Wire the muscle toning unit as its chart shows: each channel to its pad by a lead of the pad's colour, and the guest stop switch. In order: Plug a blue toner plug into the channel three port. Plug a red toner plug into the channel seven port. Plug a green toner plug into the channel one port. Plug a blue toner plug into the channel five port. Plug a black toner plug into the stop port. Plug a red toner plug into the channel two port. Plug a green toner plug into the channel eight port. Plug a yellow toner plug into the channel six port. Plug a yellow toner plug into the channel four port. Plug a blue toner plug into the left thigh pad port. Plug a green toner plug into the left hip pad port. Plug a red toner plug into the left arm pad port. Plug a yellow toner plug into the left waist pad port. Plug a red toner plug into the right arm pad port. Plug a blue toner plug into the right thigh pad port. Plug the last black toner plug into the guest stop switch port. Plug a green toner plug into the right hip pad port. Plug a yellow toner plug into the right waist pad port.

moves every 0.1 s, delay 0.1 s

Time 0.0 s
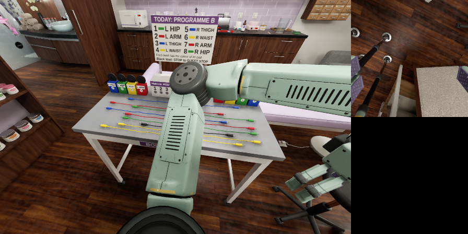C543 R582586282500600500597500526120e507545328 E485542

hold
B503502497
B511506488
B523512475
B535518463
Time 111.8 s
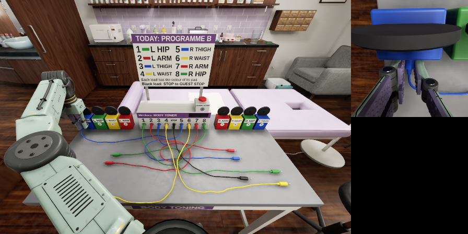C539 R376616374496600502600504498012e421568294 E500539

hold
R500499499500500500514
R500499499500500500506
hold
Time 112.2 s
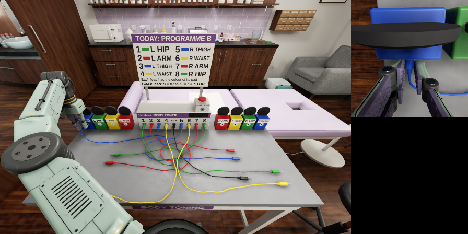C539 R376616374496600502600504498016e421568293 E500539

hold
R501499499
R502492496
R504484491500499500500
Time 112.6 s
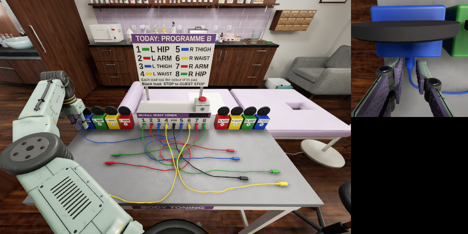C539 R377615373496600502600504498018e420567292 E500539

R512480483500492499500e489486476
R523481477500483499500e486483464
R534486473500473499500e485485457
R541493472500467499500e487489458
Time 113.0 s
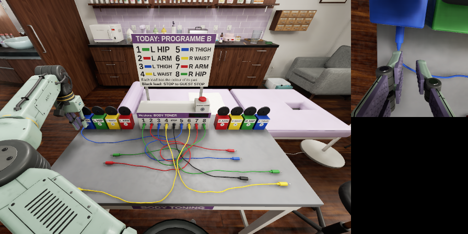C539 R384608366495600502599504515018e417562283 E500539

R546498472500465498500e490491461
R547502473500465498500e493493466
R548504473501464498500e495492469
R548504474501463498500e498489472
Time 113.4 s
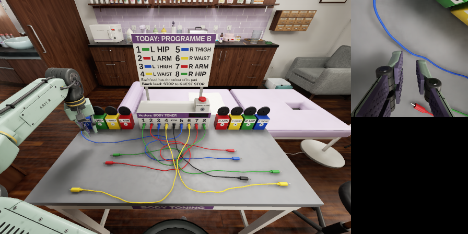C539 R403607354495600501579503561018e412558266 E500539

R547505475500464498500e500489477
R546505476500463498500e502487481
R540504478501464499500e502490483
R534503481501465499500e498502488
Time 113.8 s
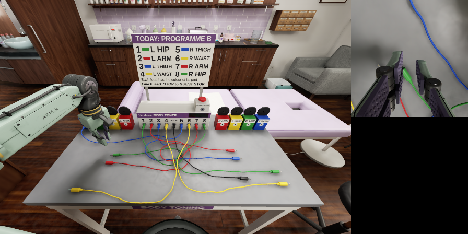C539 R422609344496600500538501592018e412553255 E500539

R528503486501468499500e498504493
R520503490500473499500e500500496
R511501495500484499500
R504500498
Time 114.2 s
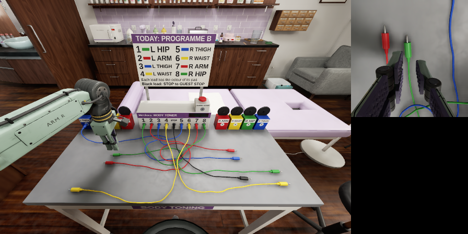C539 R432610338496600500495500600018e412552251 E500539

hold
hold
R500510500
R500520500
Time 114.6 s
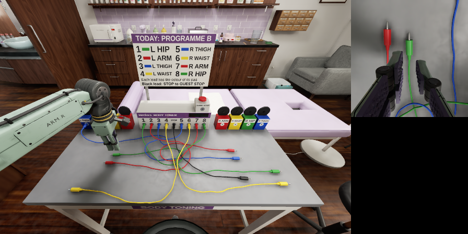C539 R433611338496600500495500600018e412553251 E500539

R500527500500499499500
R500528500e496512501
R500524500500499500500e497509501
R501516500e499504502
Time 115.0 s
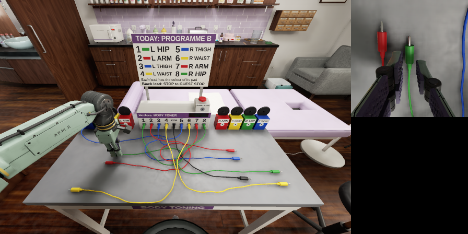C539 R433622338497600500493500600018e410558251 E500539

R500509500e499504501
Re500501500
hold
R500499500500500500482
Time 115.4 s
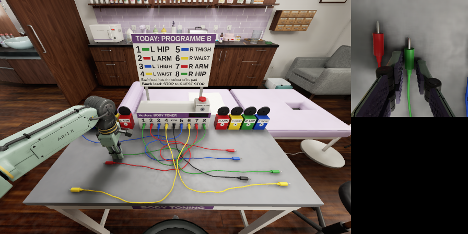C539 R433625338497600500493500600018e410558252 E500539

hold
hold
hold
hold
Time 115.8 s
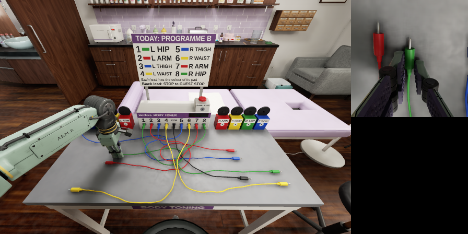C539 R433624338497600500493500600013e410558252 E500539

hold
hold
hold
R500490500500505500500
R498479501500511500500
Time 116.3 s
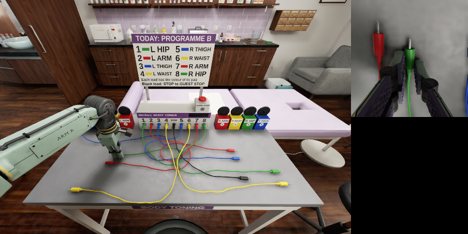C539 R433624338497600500494500600012e410558251 E500539

R494473503500522500500
R488473506500532500500e501497502
R479476512500537500500e500501507
R470480518500538500500e500503512
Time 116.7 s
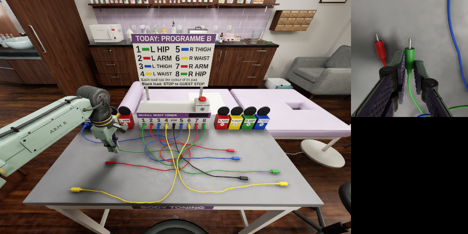C539 R429613340497600501530500596012e411557252 E500539

R463487521500538500500
R460493522500538501500
R460499523500538501500
R460502525500539501500e501511523
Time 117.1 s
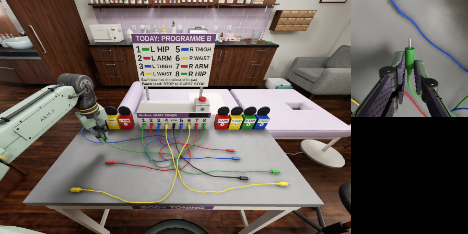C539 R416608348499600502570500571012e410560257 E500539

R463506525501539501500e503507525
R466508526501538501500
R471511527501532501500
R479514527501525501500
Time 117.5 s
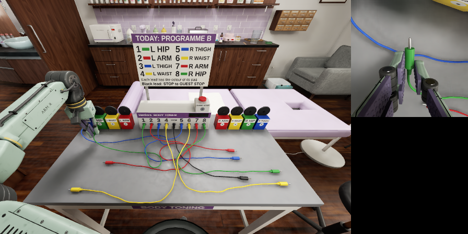C539 R399610359501600502599499517012e412566272 E500539

R488515523501515502500
R495513518
R498507509
R500503503
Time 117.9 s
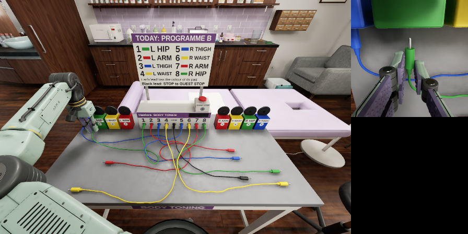C539 R394616368500600503600500499012e414569279 E500539

hold
R500500500
hold
R500499503
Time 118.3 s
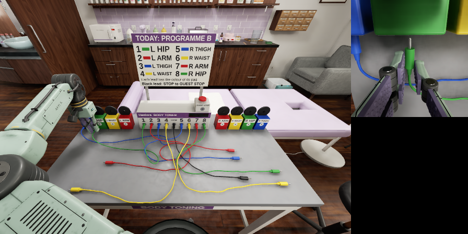C539 R394616368500600503600500499012e414569279 E500539

R500499506
R500499509
R500500511
R500500514e507497516
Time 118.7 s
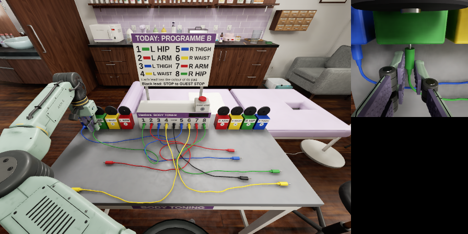C539 R394616371500600503600500499012e415569283 E500539

R500500516e508497517
R500501513e506498512
hold
hold
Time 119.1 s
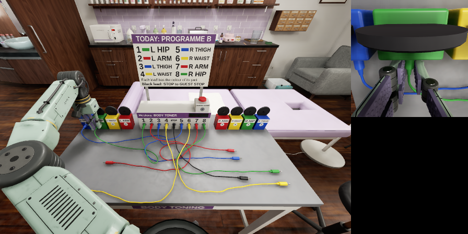C539 R394616374500600501600500499012e418568288 E500539

R500500507
R500500506
R500500503
R500500499
R500500498
hold
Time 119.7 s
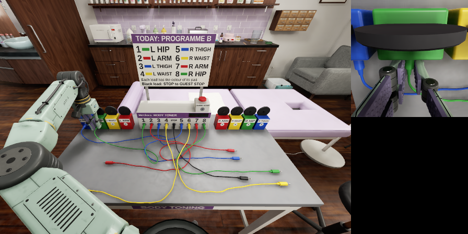C539 R394616374500600503600500499012e417568285 E500539

hold
R500500499500500500515
R500500499500500500506
hold
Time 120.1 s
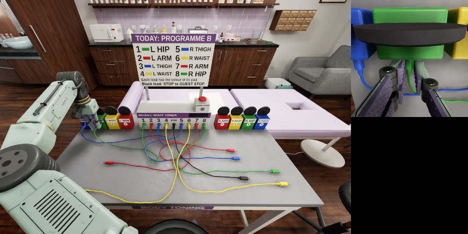C539 R394616374500600503600500499015e416568285 E500539

R500500500
R500498499
R501491494
R503483488500498500500
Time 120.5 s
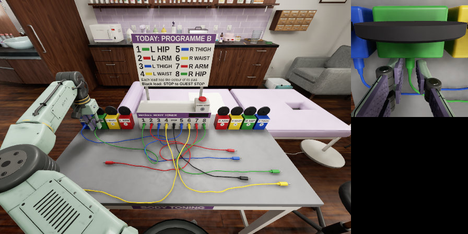C539 R394615373500600503600500499018e416568284 E500539

R510480478500489500500
R518481469500477499500e489487466
R526487462500468499500e488489458
R531493459499463499500e490491456
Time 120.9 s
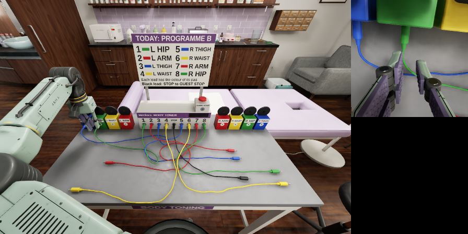C539 R398608365499600503599500515018e413564275 E500539

R534499458499461499500e493490456
R534503459500462499500
R534505459500461499500
R534505460499460499500e500491465
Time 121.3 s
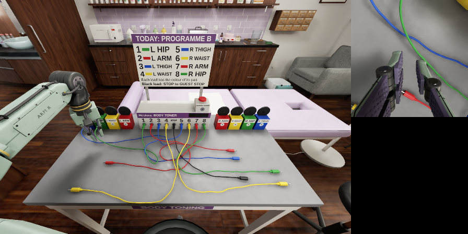C539 R412607348497600503577500564018e410560257 E500539

R531505465499460499500e502489471
R525504470499462499500e504487476
R520503476500465499500e504489481
R515503482500469499500e504490486
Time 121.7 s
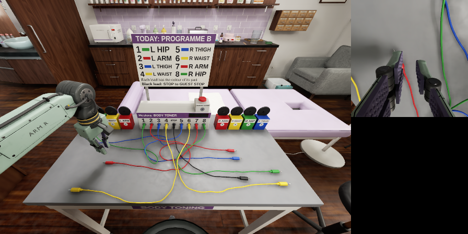C539 R424609333496600501531500595018e411556244 E500539

R509502490500481499500e503493493
R503501497499493499500
hold
hold
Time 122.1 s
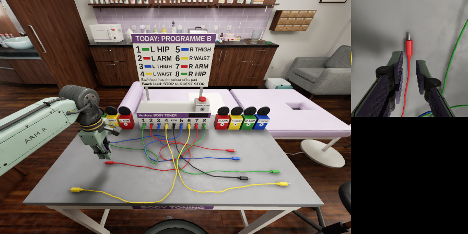C539 R428610328496600500501500600018e412553240 E500539

R501510500
R501520499500499499500
R500528500
R500528500
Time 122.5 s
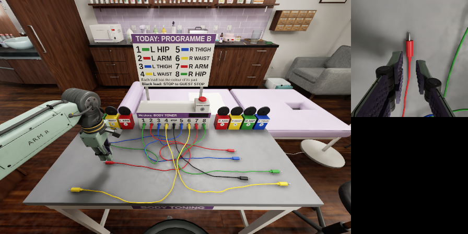C539 R428615328497600500501500600018e411557240 E500539

R501524500e498507501
R500516500e499503500
R499508500e499502499
R500502500e499503499
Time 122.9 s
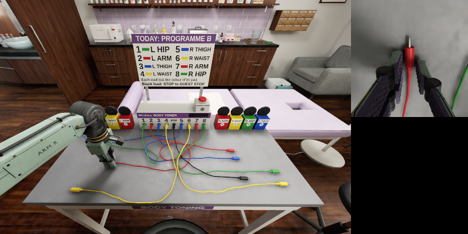C539 R428624328497600500501500600018e410559240 E500539

Re500501499
R500500500500500500482
R500500500
hold
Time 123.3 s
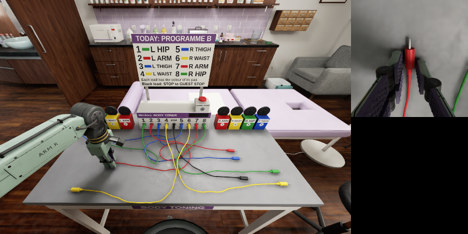C539 R428624328497600500501500600018e410559240 E500539

hold
hold
hold
hold
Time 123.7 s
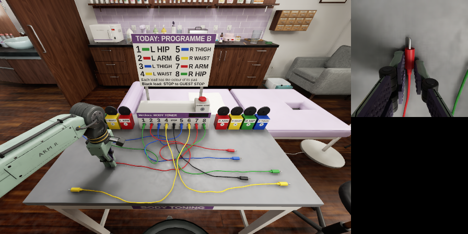C539 R429624328497600500501500600012e410559240 E500539

hold
R500490500500504500500
R500480501500511500500
R500475503500521500500
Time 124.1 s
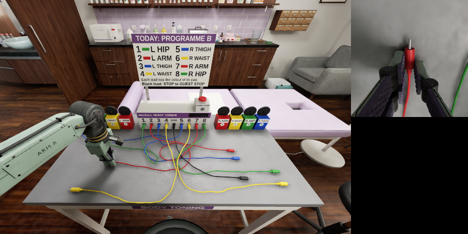C539 R429620328497600500508500600012e410558240 E500539

R500476507500530500500e500498506
R500477515500535500500e500498515
R500478524500537500500e500498524
R501484532500537500500
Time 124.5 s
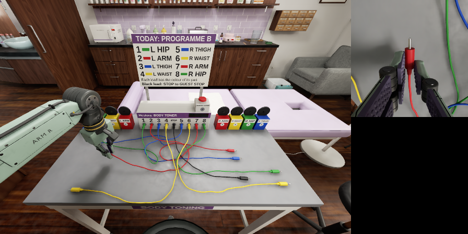C539 R429610334498600502554500584012e410558246 E500539

R501492536500536500500
R501498539500536500500
R501502539500537500500e503508538
R501506537500537501500e505507536
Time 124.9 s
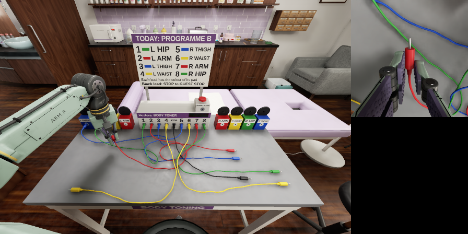C539 R429609350500600501589500546012e410561262 E500539

R500508535501535501500e505510532
R500512533501530500500e505512528
R500514530501524500500e506510527
R501514523501514500500
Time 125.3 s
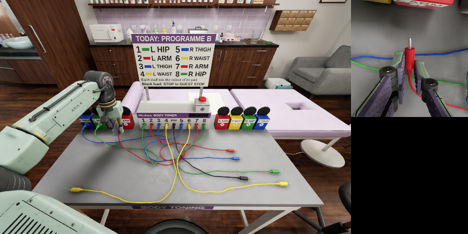C539 R429613364501600501600499503012e413566275 E500539

R500512516
R500507509
hold
hold
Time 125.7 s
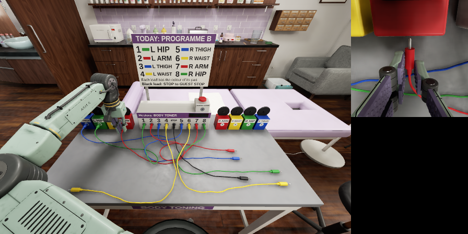C539 R429616369501600502600499499012e414568279 E500539

hold
hold
R499500502
R499500505
R500500509
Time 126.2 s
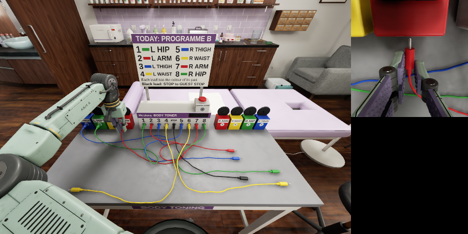C539 R429616369501600502600499499012e414568280 E500539

R500500511
R500500514500500501500
R500501516
R500501512
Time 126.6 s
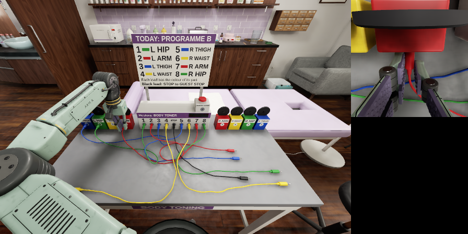C539 R429616373500600501600500499012e416568284 E500539

hold
hold
hold
R500500502
R500500499
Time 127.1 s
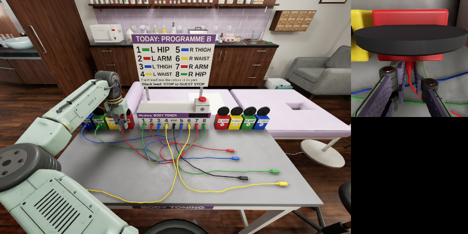C539 R429616375500600500600500499012e417568286 E500539

R500500498
hold
hold
R500500499499500499514
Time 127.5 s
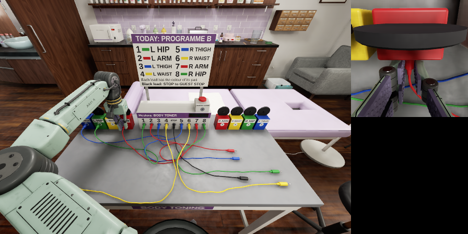C539 R429616374500600502600500499012e416568284 E500539

R500500499499500500506e501496500
R500500499500500500500
hold
R500498499
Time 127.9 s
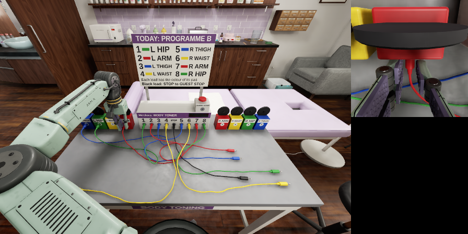C539 R429616374500600502600500499018e416567284 E500539

R499492495
R498484488500499500500
R496480477500492500500
R493480465500484500500e490487467
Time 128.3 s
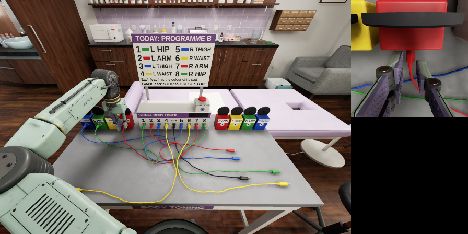C539 R429613371500600502600500500018e415566282 E500539

R488486454500475500500e488488455
R485491446500468500500e488492447
R484498442500464499500e491493443
R483501441500463499500e494495439
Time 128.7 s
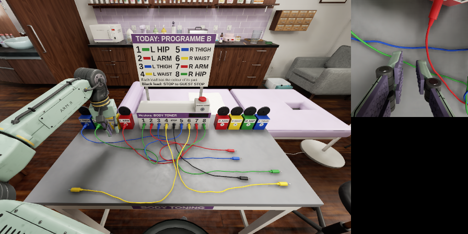C539 R424607350499600503592500539018e410561257 E500539

R482504441499463499500e498497440
R482504441499463500500e503496440
R483505442499464500500e507496442
R483504442499463500500e511496443
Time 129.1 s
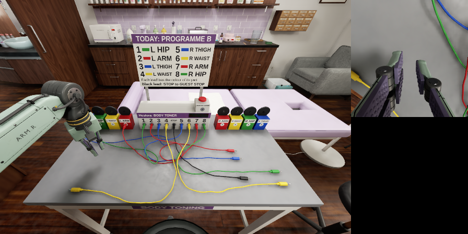C539 R417608329498600502565500576018e410560239 E500539

R484504448500463500500e513497449
R487504457500465500500e514495459
R490503467499469499500e512495470
R493502476499476499500e510494480
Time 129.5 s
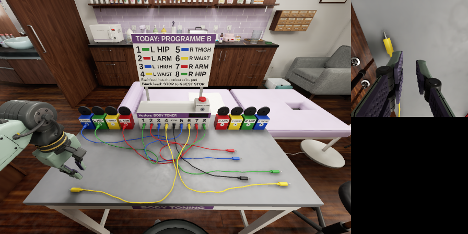C539 R411610305496600501512499599018e417558214 E500539

R496501487499486500500
hold
hold
hold
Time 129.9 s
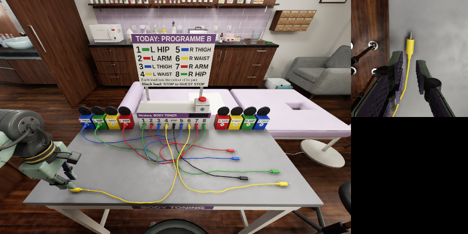C539 R409610301496600500495500600018e418557211 E500539

R499510500500502500500
R499521500500504500500
R500528500500504500500
R500528501500504500500
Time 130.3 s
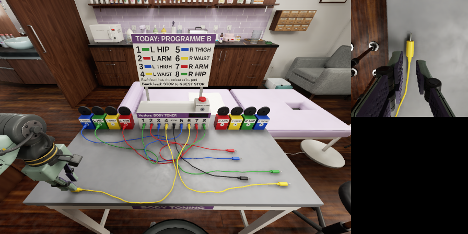C539 R409616301496600500498500600018e417561211 E500539

R500523500
R500517500
R500508500
hold
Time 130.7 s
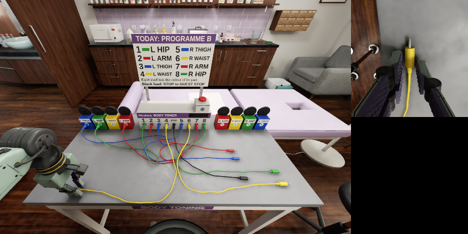C539 R409624301497600500501500600018e416565211 E500539

hold
R500500500500500500482
Re501496499
hold
